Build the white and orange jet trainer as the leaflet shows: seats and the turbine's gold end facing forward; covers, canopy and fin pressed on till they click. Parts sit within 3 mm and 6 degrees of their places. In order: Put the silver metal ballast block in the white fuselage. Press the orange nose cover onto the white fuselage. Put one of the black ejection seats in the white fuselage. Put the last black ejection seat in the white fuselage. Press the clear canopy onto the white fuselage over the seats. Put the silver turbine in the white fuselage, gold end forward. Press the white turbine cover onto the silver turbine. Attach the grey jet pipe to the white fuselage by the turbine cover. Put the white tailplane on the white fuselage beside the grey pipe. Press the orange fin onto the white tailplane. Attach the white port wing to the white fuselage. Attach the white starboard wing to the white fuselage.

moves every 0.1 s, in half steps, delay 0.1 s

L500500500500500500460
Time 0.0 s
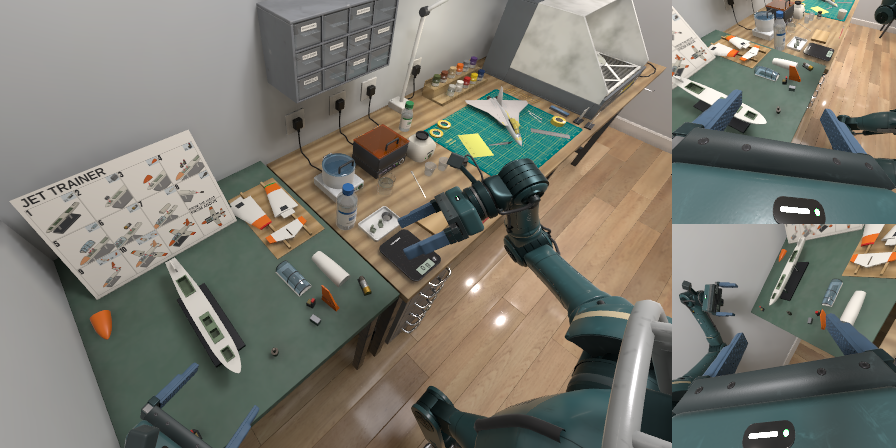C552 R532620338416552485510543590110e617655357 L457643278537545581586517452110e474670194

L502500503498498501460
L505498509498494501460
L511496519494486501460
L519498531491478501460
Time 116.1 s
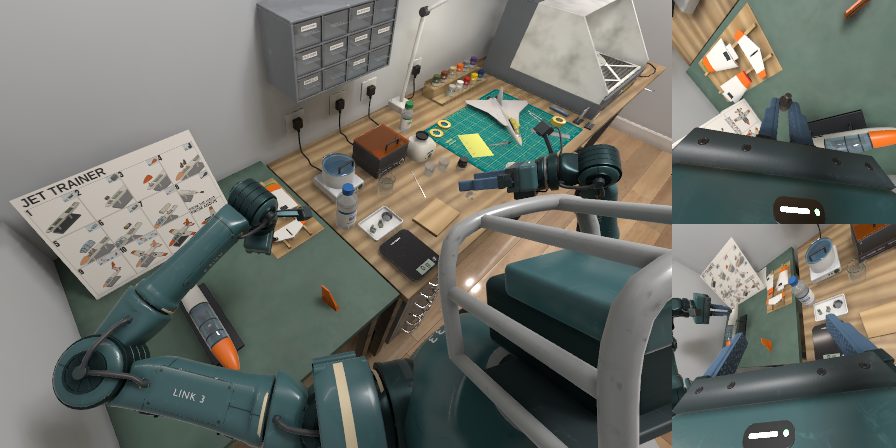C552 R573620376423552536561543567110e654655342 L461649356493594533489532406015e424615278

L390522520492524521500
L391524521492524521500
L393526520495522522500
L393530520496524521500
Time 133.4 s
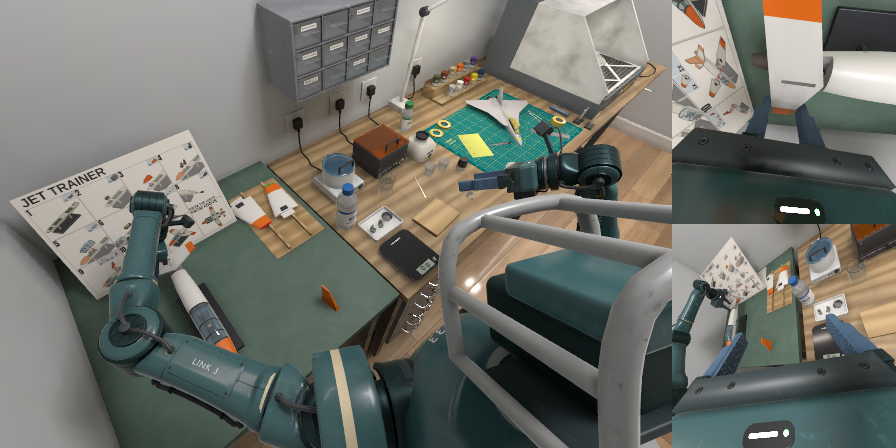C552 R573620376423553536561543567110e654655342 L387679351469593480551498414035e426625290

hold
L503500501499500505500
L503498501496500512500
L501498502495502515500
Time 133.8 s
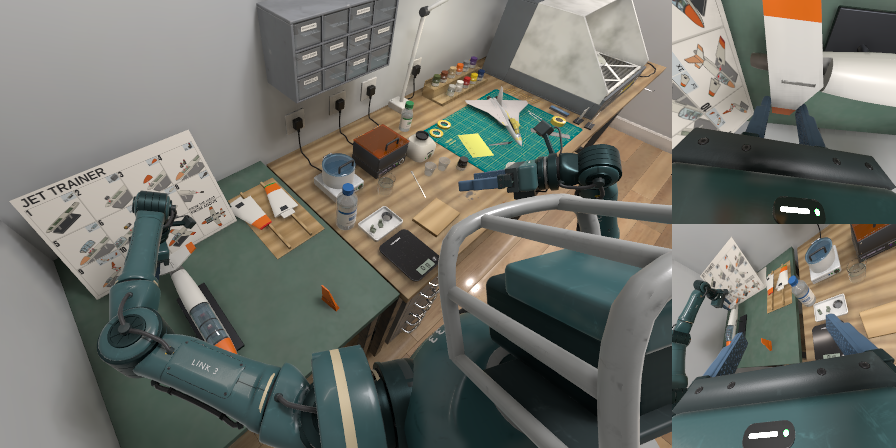C552 R573620376423552536561543567110e654655342 L387679351466592479552500415035e426625290

L500500500496502512500
L500504500498500508500
L500508500499500505500
L498512501
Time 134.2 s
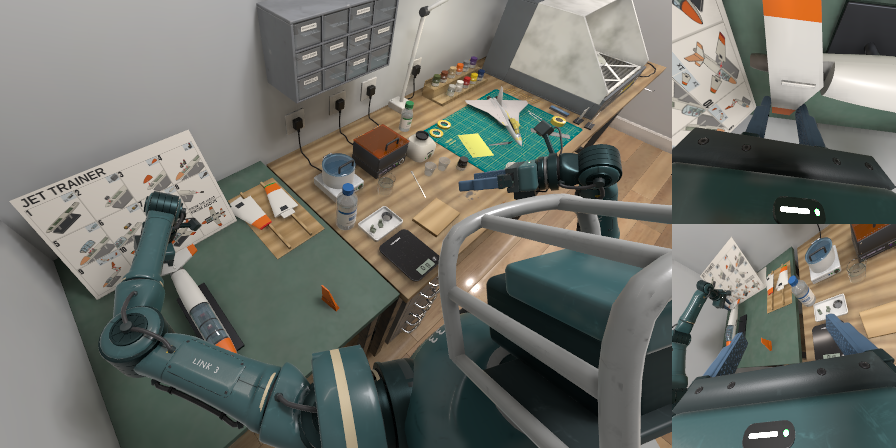C552 R573620376423552536561543567110e654655342 L387680351459588477552502414035e426625290

L498510501
L500506500
L500502500
L500502500498500501500
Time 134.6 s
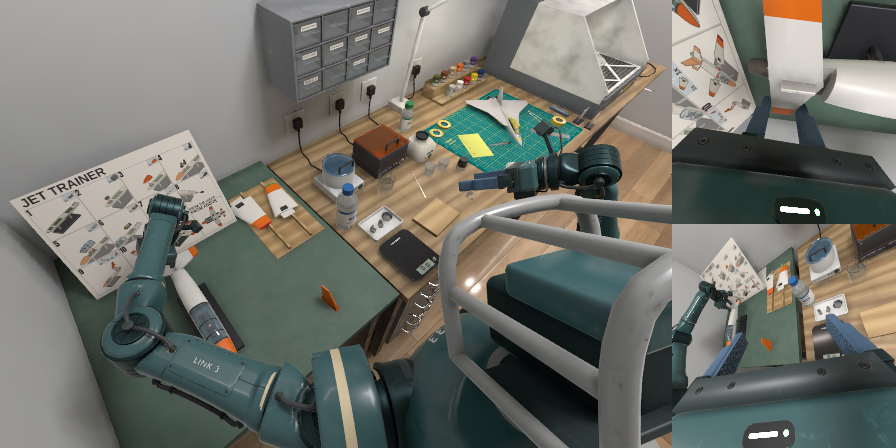C552 R573620376423552536561543567110e654655342 L387681351458588477551502414035e426626290

hold
hold
L500500500
L500500500500500500516
hold
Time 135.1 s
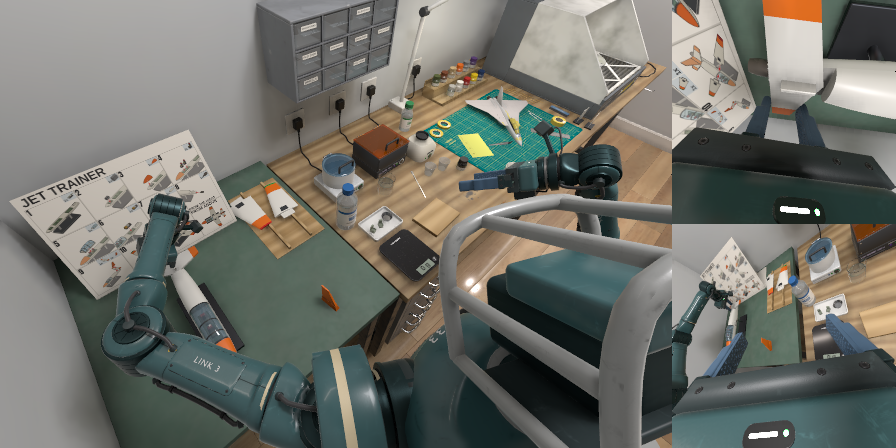C552 R573620376423552536561543567110e654655342 L387681351458587476551502414035e427626291

hold
hold
L500498500
L503492501
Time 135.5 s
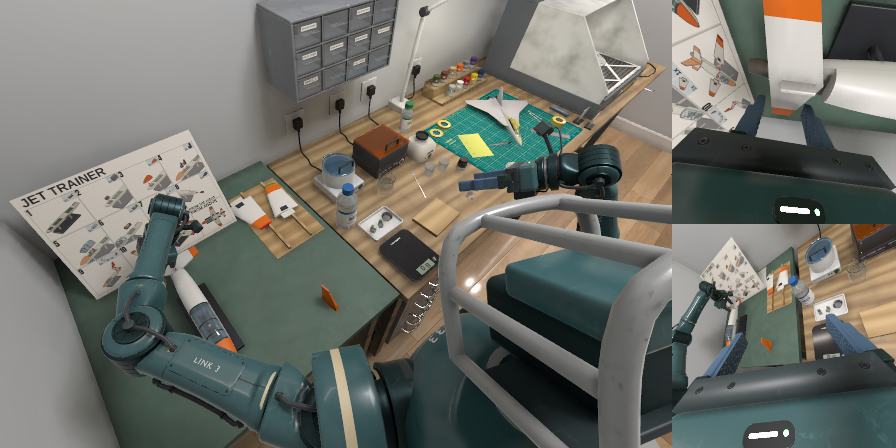C552 R573620376423553536561543567110e654655342 L387681351458587476551502414051e426626291

L505484501502498499500
L518476499502492496500
L531472497502488496500
L551476495505480492500e500486496
